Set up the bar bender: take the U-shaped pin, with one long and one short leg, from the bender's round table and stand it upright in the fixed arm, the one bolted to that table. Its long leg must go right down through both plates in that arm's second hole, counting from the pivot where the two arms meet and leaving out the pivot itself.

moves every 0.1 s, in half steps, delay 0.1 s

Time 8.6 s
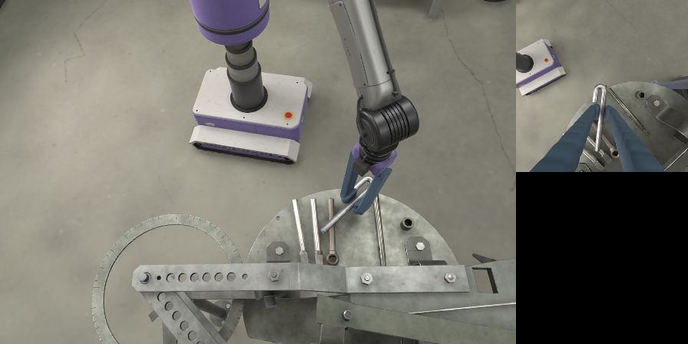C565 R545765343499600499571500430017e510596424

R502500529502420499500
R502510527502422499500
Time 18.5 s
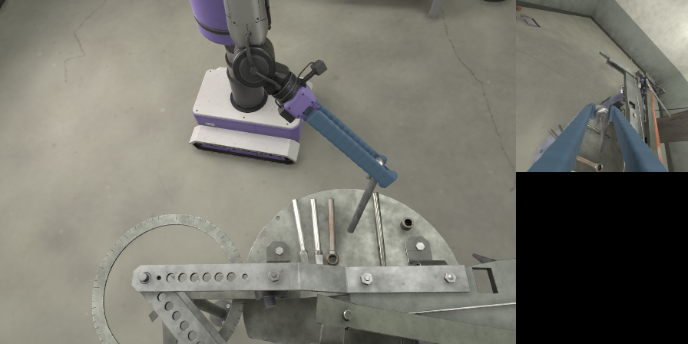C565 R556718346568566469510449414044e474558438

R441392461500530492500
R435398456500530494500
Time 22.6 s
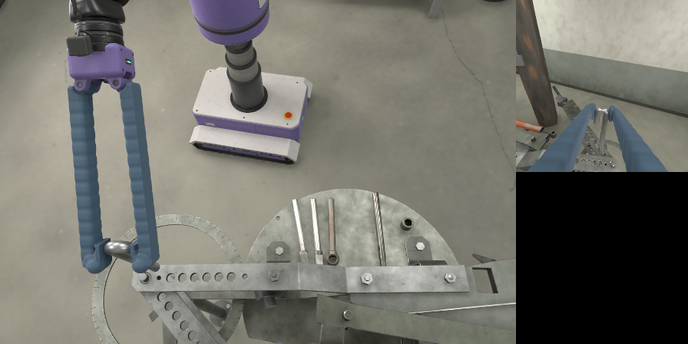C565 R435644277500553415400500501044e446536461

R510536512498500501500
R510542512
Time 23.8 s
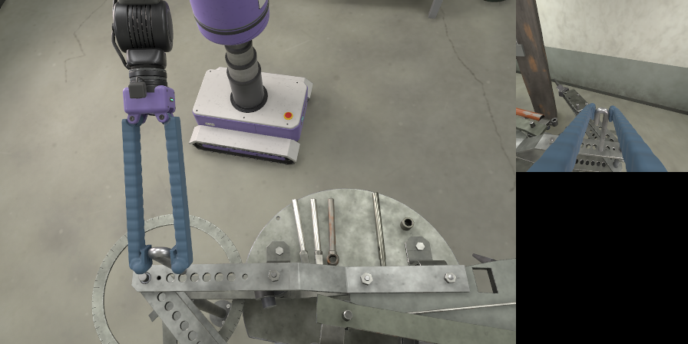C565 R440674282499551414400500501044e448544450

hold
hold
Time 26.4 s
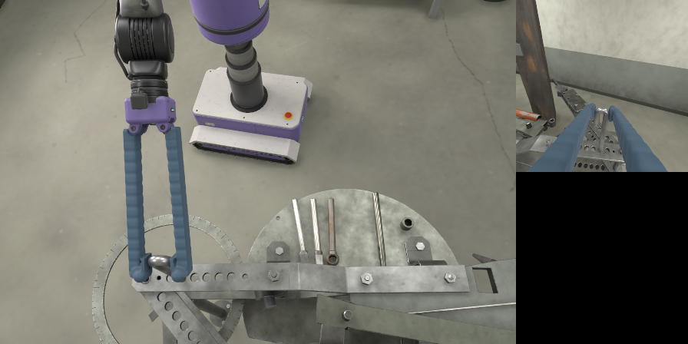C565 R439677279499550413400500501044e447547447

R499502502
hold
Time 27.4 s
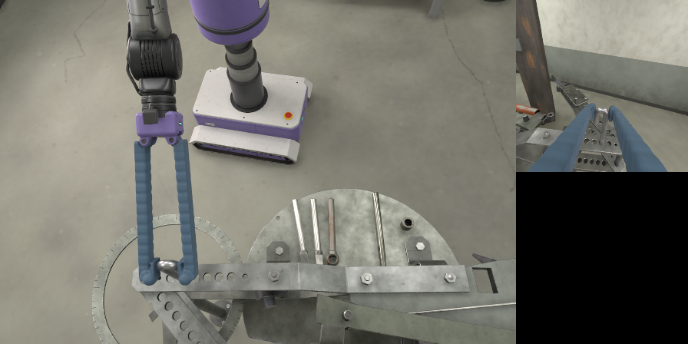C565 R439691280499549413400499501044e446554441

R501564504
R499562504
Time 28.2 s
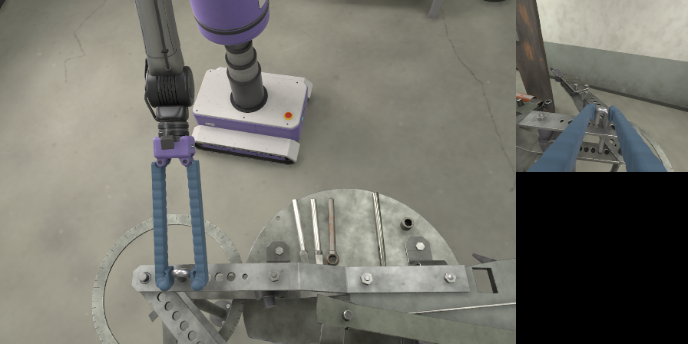C565 R439713280499550413400499501044e445568429

hold
hold
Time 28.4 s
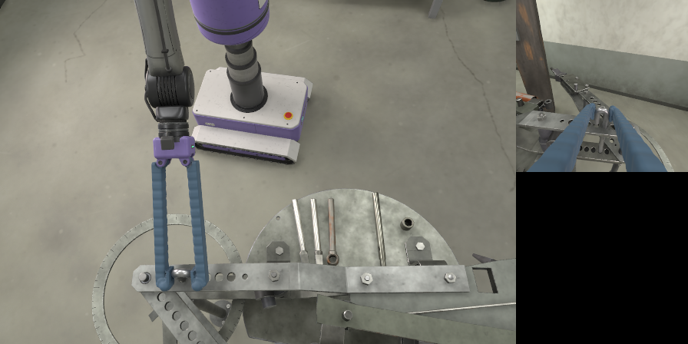C565 R439712280499550413400500501044e445568429

hold
R499494502498500501500
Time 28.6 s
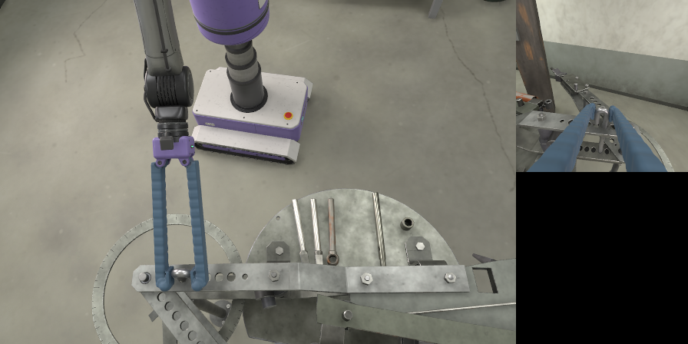C565 R439712280499550413400500501044e445568429

R499496504496500501500
R499500504
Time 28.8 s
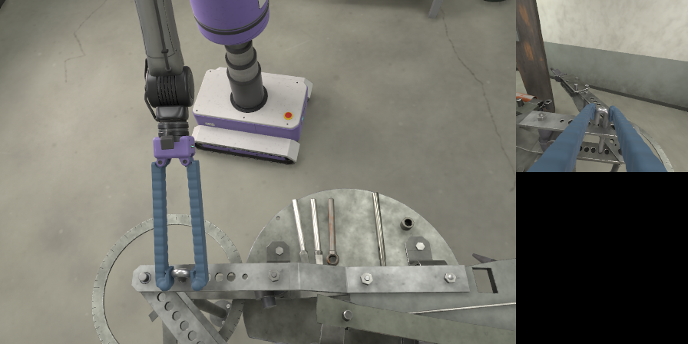C565 R439712280499549413400500501044e445568429

R501504502
R501506502
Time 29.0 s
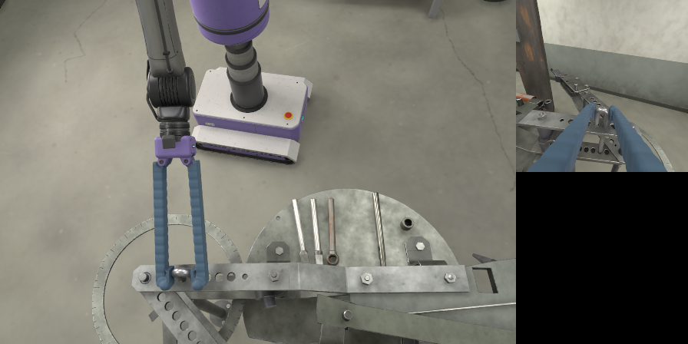C565 R439713280499548412400499501044e445569428

R499504502
R499502502500498500500
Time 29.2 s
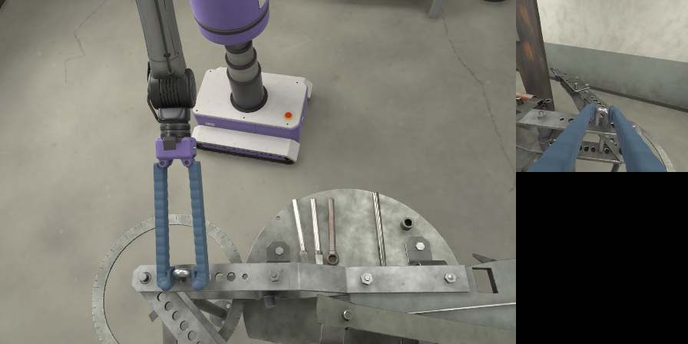C565 R439714280499548412400499501044e445570428

R501504502
R499506502500500500500
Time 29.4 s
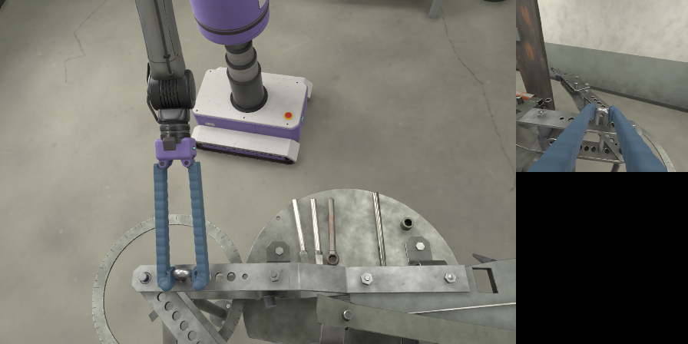C565 R439715280500548412400500500044e445570427

R501506502
R501506502
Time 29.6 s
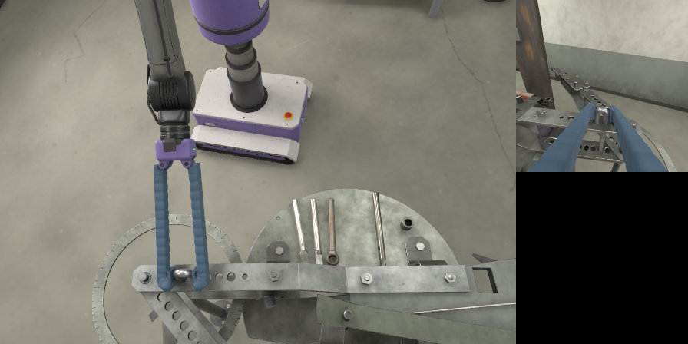C565 R439717280499548412400500500045e445571427

R501504502
R499502502
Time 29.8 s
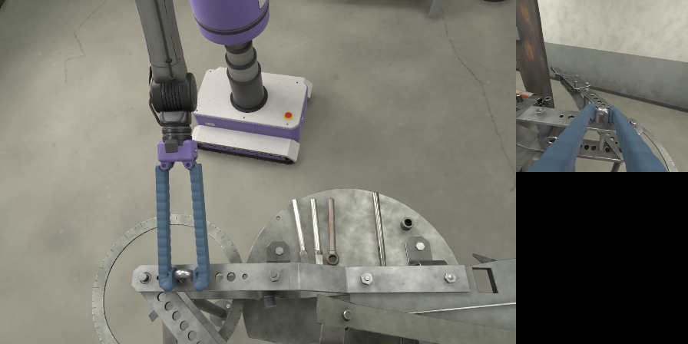C565 R439718280499548412400499500044e445572426

R499506502
R501510502
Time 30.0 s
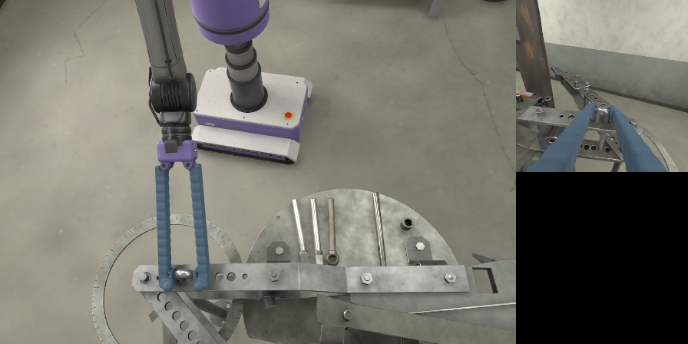C565 R439718280500548412400500500044e445573426

R501514502
R500496500
hold
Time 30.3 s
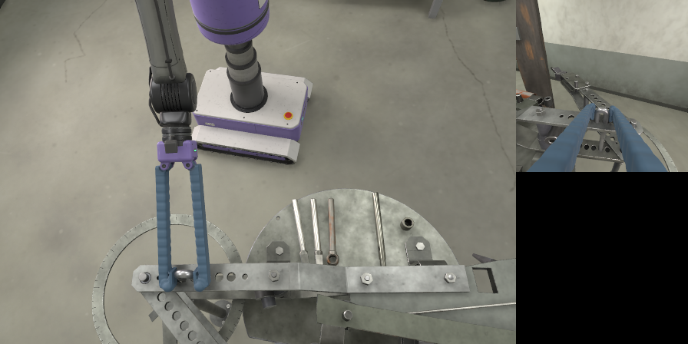C565 R439718280499548412400500500044e445573426

hold
hold
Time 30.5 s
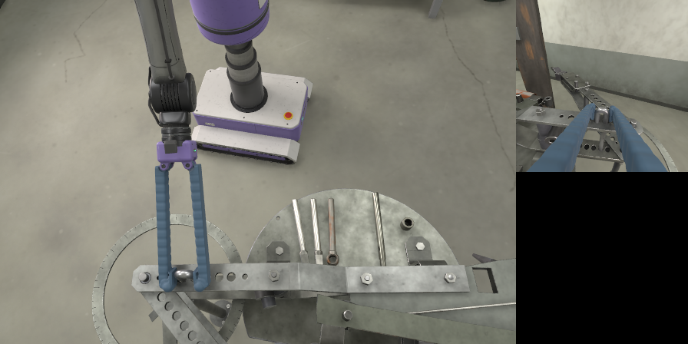C565 R439718280500548412400500500044e445572426

hold
hold
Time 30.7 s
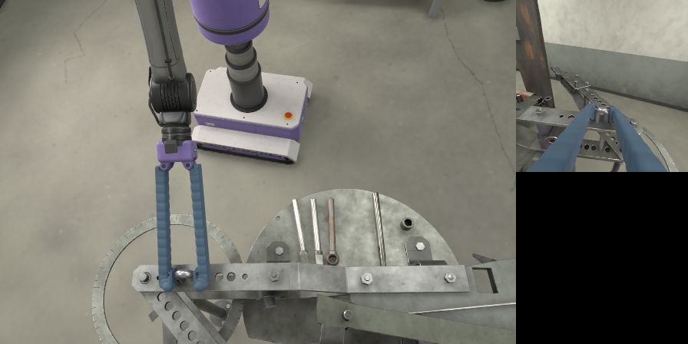C565 R439718280500548412400500500044e445572426

R498498501500500500519
R499498502
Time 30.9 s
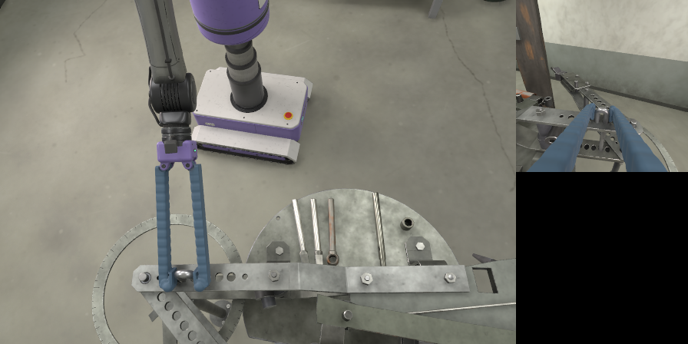C565 R439718280500548412400500500045e445572426

hold
hold
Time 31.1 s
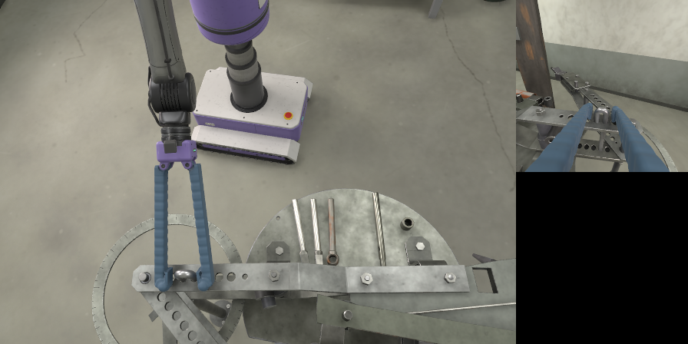C565 R439718280500548412400500500064e444572426

R501498502500500500504
R500482508
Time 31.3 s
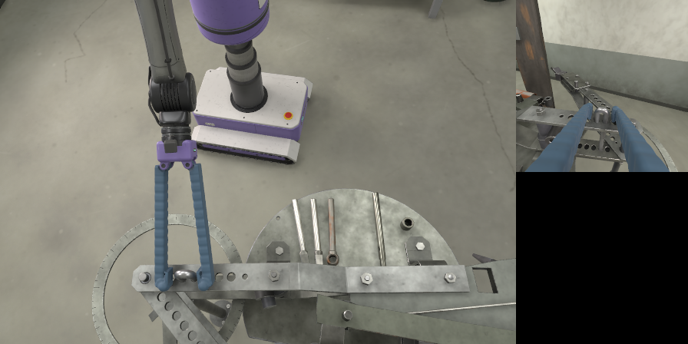C565 R439718280500548412400500500067e444572426

R501462516500500500506
R500440527
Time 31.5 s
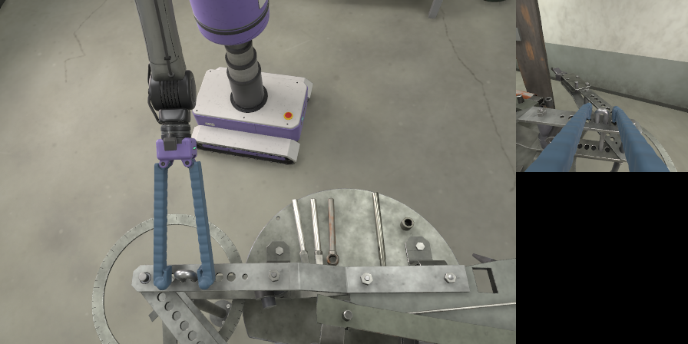C565 R439715282500548412400500500072e445571427

R499424534500500500503
R498418536
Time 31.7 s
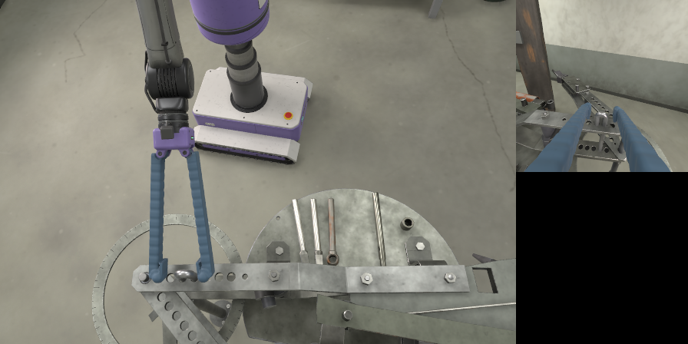C565 R439708285499548412400500500076e445566431

R500418535
R501426531
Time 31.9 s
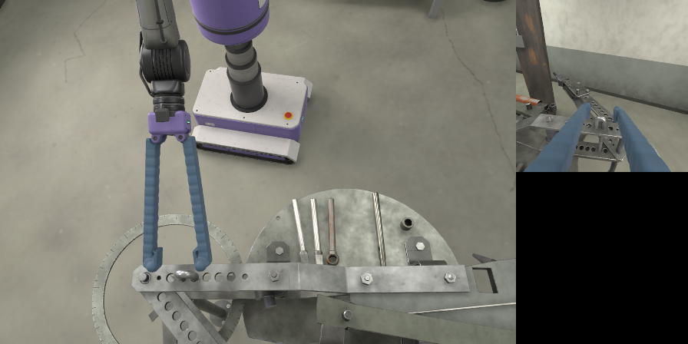C565 R439699289499547412400500500077e445558437

R500434527502500499503
R499450519
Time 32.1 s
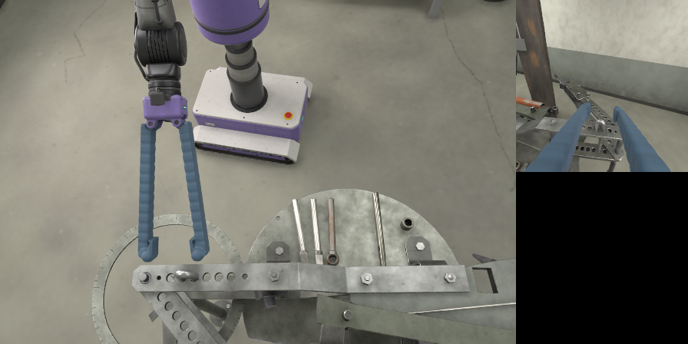C565 R439691292499548412400500500079e446552443

R500464513500500500500
R500482506
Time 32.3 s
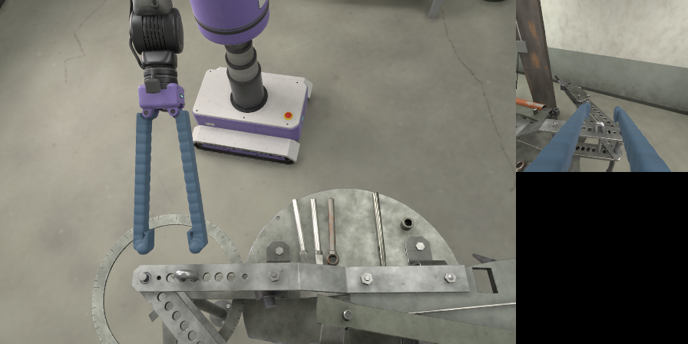C565 R439686294499548412400500500080e446547447

hold
hold
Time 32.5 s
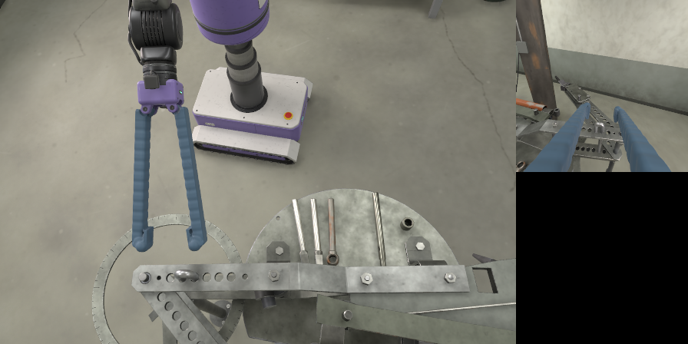C565 R439685295499548412400500500080e446545449

hold
R500496500
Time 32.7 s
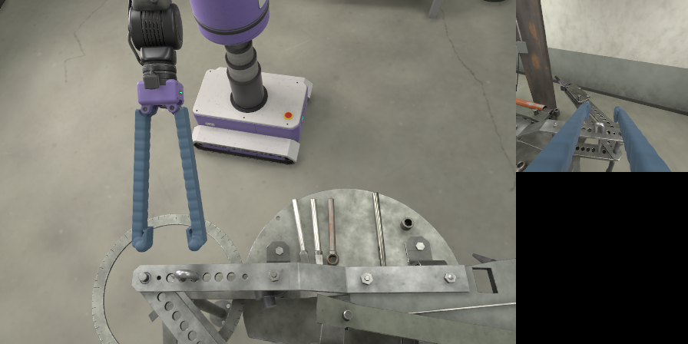C565 R439685295499548412400500500080e446545449

hold
hold
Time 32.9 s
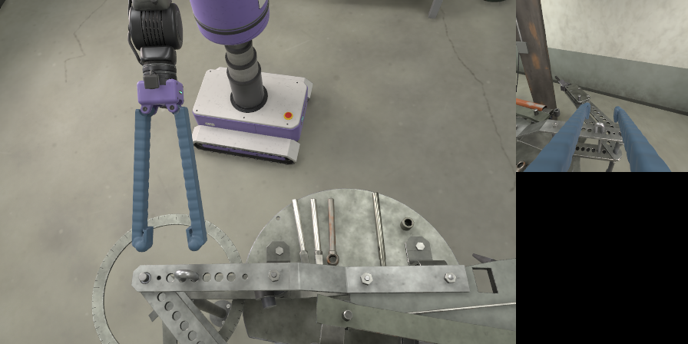C565 R439685295499548412400500500080e446545449

hold
hold
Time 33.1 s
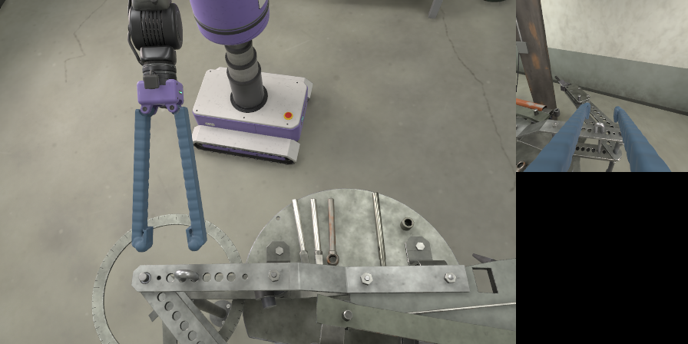C565 R439685295499548412400500500080e446545449

hold
hold
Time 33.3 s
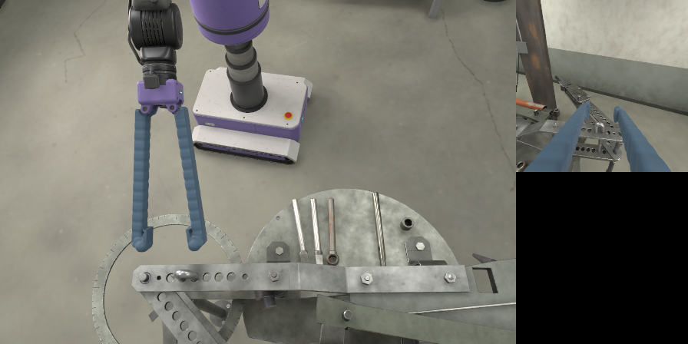C565 R439685295499548412400500500080e446545449

hold
hold
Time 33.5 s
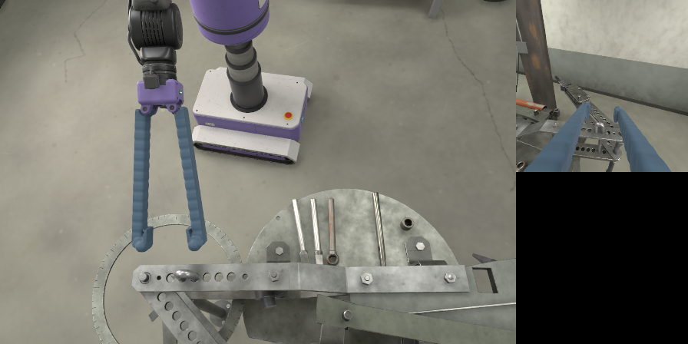C565 R439685295499548412400500500080e446545449

done
